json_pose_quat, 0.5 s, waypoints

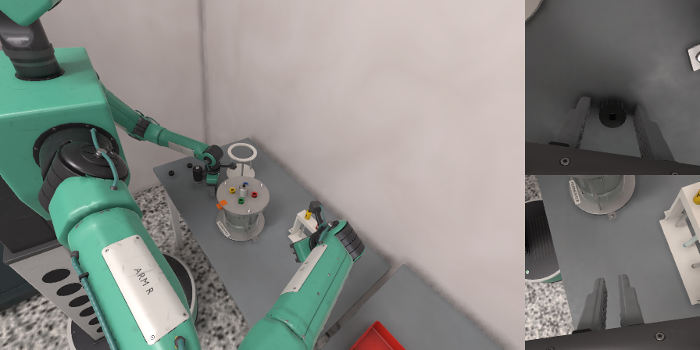R 489 -436 274, 4 50 -86, 100 -8 0, 13. L 475 105 16, 0 0 -100, -52 -86 0, 48. Base. Camera 132 -666 895, 47 57 -67, 83 -54 12
{"right": {"position": [0.489, -0.436, 0.274], "rotation": [0.178, -0.708, -0.656, -0.191], "gripper": 0.013}, "left": {"position": [0.475, 0.105, 0.016], "rotation": [0.000, 0.963, -0.269, -0.001], "gripper": 0.048}, "base": [0.000, 0.000, 0.000]}

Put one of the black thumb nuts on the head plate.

{"left": {"gripper": 0.014}}
